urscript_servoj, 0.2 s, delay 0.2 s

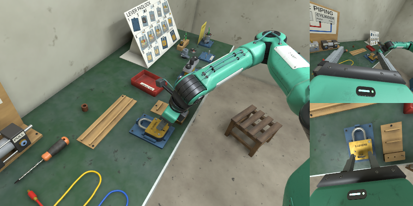R joints 48 83 -61 134 59 -77 -111, 447 -398 77, 32 -10 -94, -28 -96 1, 43. L joints 26 16 -7 133 -109 69 -6, 506 68 316, 42 -90 -7, -89 -43 15, 110. Torso joints 593. Base. Camera 410 115 675, 10 -71 -70, -98 -21 7
servoj([0.8391, 1.4503, -1.0602, 2.3323, 1.0347, -1.3428, -1.9394]) # right
rq_move(156) # right
servoj([0.4469, 0.2826, -0.1294, 2.3161, -1.9015, 1.2083, -0.1041]) # left
rq_move(0) # left
set_torso([0.593])
set_base([0.000, 0.000, 0.0000])

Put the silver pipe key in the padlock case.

servoj([0.9533, 1.4952, -0.9425, 2.4043, 1.2280, -1.4841, -1.9627]) # right
rq_move(77) # right
set_base([0.000, 0.000, 0.0003])
